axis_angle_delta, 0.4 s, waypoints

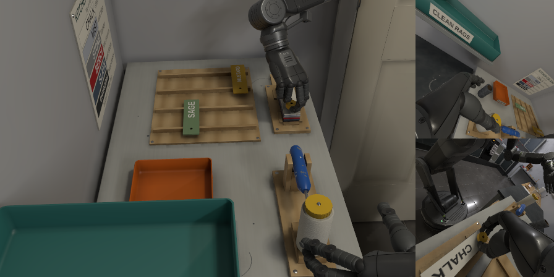R 300 -402 53, 0 0 -100, -9 100 0, 20, tips 15 31 124, 24 65 125, 6 66 125, -10 40 61, -21 40 56. L 511 77 232, -6 -94 -33, -98 0 19, 96, tips 15 12 123, 21 -106 124, 4 -106 125, -13 -107 122, -28 -104 102. Base. Camera 809 358 721, -27 -71 -66, -93 38 -3

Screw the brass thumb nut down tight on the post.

right position: -0.2 0.1 0.0; rotation: 0.00 0.00 -1.00 46.1; gripper: 0.4; thumb: 0.2 1.7 -0.5; index: -0.1 -0.7 -0.2; middle: 0.0 -0.8 -0.3; ring: 0.0 0.0 -0.3; little: 0.0 0.0 -0.3
left position: -0.1 0.0 0.0; rotation: 0.13 -0.98 0.17 0.1
base: 0.0 0.0 0.0
